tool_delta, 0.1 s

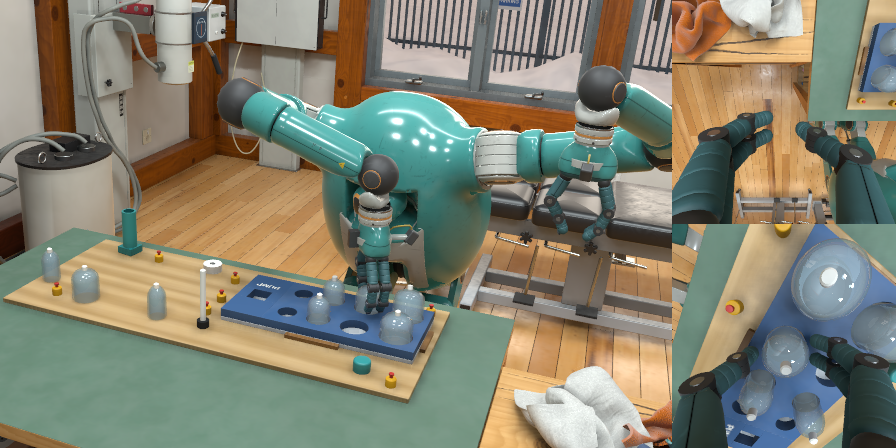R 98 632 1268, 0 100 0, 26 0 -97, 56, tips 0 -37 146, 12 36 147, -12 36 147. L 430 447 1192, 0 100 -1, -92 0 39, 24, tips 0 21 146, 12 -20 147, -12 -20 147. Base. Camera 690, 2 36 93, 100 -6 0

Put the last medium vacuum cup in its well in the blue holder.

R500500497500500500501t500499500i500501500m500501500 L500500500500500500501t500500500i500500500m500500500 B500500500
